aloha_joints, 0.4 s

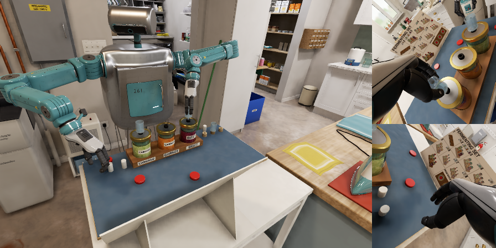R joints 78 71 -75 104 85 -53 -2, 502 -320 1024, 0 0 -100, 83 56 0, 46, tips 16 16 125, 21 77 126, 4 78 125. L joints 119 47 -106 135 69 -61 66, 401 106 1103, 0 -1 -100, -87 49 0, 25, tips 15 -27 124, 22 -67 125, 4 -67 125. Torso joints 354. Base. Camera 1086 -331 1480, -74 46 -49, 51 86 4
[2.079, 0.823, -1.847, 2.352, 1.204, -1.069, 1.159, 0.27, 0.015, -0.027, 0.124, 0.022, -0.067, 0.125, 0.004, -0.067, 0.125, 1.364, 1.240, -1.317, 1.822, 1.487, -0.922, -0.030, 0.48, 0.016, 0.016, 0.125, 0.021, 0.077, 0.126, 0.004, 0.078, 0.125, 0.354, 0.000, 0.000, 0.000]

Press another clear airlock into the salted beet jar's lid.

[2.033, 0.821, -1.867, 2.360, 1.132, -1.060, 1.188, 0.11, 0.018, -0.055, 0.114, 0.020, -0.047, 0.119, 0.005, -0.057, 0.122, 1.364, 1.240, -1.317, 1.822, 1.487, -0.922, -0.031, 0.48, 0.015, 0.017, 0.125, 0.021, 0.076, 0.126, 0.004, 0.077, 0.125, 0.354, 0.000, 0.000, 0.000]
